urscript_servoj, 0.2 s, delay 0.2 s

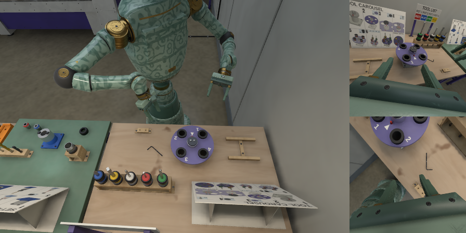R joints 70 78 -95 141 69 -75 -106, 335 -277 194, 34 10 -93, 33 -94 2, 61. L joints 41 35 -53 106 -124 42 -27, 497 17 253, 42 -81 -40, -89 -46 0, 75. Torso joints 424. Base. Camera 876 -550 971, -47 36 -81, 64 77 -3
servoj([1.2277, 1.3647, -1.6536, 2.4615, 1.1972, -1.3146, -1.8564]) # right
rq_move(114) # right
servoj([0.7205, 0.6132, -0.9239, 1.8518, -2.1722, 0.7247, -0.4719]) # left
rq_move(81) # left
set_torso([0.424])
set_base([0.000, 0.000, 0.0000])

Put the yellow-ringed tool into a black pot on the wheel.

servoj([1.1827, 1.3907, -1.6479, 2.4463, 1.0594, -1.3913, -1.5427]) # right
